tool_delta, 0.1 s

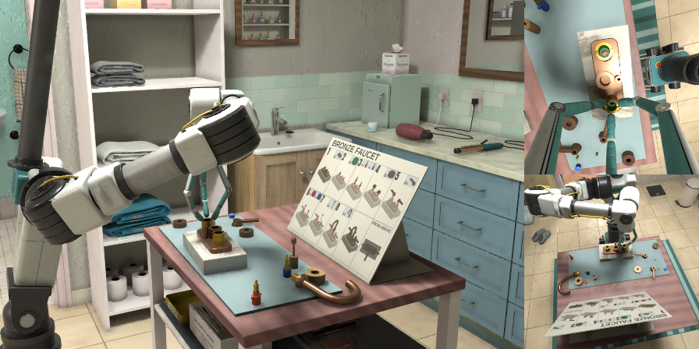R -146 476 1449, 0 100 0, -96 0 28, 24, tips 0 -18 199, 17 10 199, -16 8 198. Base. Camera 581, 0 25 97, 100 1 0

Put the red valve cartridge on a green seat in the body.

R512490472500500491503t500498501i501500500m498502501 B500500500
